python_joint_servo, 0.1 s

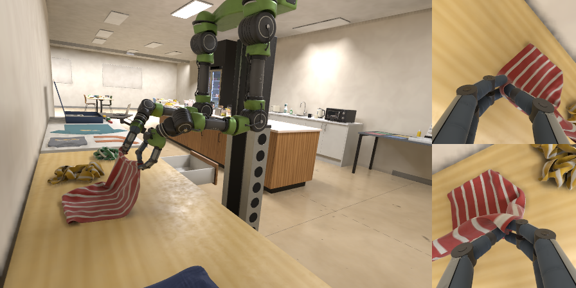R joints -3 -8 105 41 -62 92, 530 -135 1016, 45 -1 -89, -25 -96 -12, 0, tips 0 -5 143, 12 8 146, -12 7 146. L joints -2 -10 106 41 -49 106, 533 151 1017, 45 -1 -89, 53 -80 27, 0, tips 0 4 145, 12 -4 146, -12 -4 147. Torso joints 837. Base. Camera 784 1032 1309, -54 -81 -21, -84 54 7
right.servo_j([-0.057, -0.138, 1.833, 0.718, -1.088, 1.601])
right.gripper.move(0.000)
right.move_thumb(0.000, -0.005, 0.143)
right.move_index(0.012, 0.008, 0.146)
right.move_middle(-0.012, 0.007, 0.146)
left.servo_j([-0.037, -0.182, 1.847, 0.714, -0.859, 1.852])
left.gripper.move(0.000)
left.move_thumb(0.000, 0.004, 0.145)
left.move_index(0.012, -0.004, 0.146)
left.move_middle(-0.012, -0.004, 0.147)
torso.move(0.837)
base.move(0.000, 0.000, 0.000)

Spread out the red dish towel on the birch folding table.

right.servo_j([-0.061, -0.213, 1.796, 0.749, -1.040, 1.532])
right.move_thumb(0.000, 0.002, 0.140)
right.move_index(0.012, 0.000, 0.143)
right.move_middle(-0.012, 0.000, 0.143)
left.servo_j([-0.039, -0.251, 1.806, 0.760, -0.831, 1.757])
left.gripper.move(0.001)
left.move_thumb(0.000, -0.023, 0.127)
left.move_index(0.012, 0.017, 0.134)
left.move_middle(-0.012, 0.019, 0.134)
